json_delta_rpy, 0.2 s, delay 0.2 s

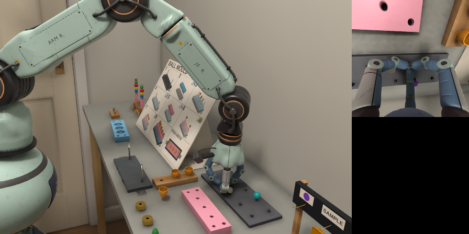R 491 -216 14, 0 12 -99, 45 89 11, 8, tips 0 -13 132, 11 6 131, -10 6 133. Base. Camera 82 -896 514, 34 87 -35, 93 -36 1

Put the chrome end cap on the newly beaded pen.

{"arm": {"position": {"x": -5.6, "y": 2.2, "z": 23.2}, "grip": 0.00}}
